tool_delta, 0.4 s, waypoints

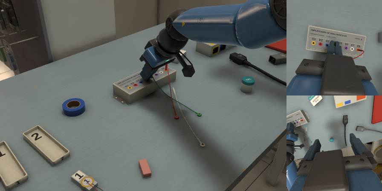R 269 201 888, 0 100 0, 81 0 58, 94. L 8 429 744, -37 84 40, 73 0 68, 4. Camera 486, 0 56 83, 100 0 0

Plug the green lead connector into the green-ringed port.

R501500500 L499500500500499499510
